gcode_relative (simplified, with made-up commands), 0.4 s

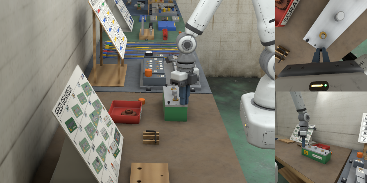R 393 35 81, -1 0 -100, -64 -76 0, 8. Base. Camera 408 1660 672, 9 -94 -33, -99 -10 1

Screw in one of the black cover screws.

G91 G1 X0.1 Y0.2 Z-0.2 A-0.2 B-0.3 C-51.7 S0.0
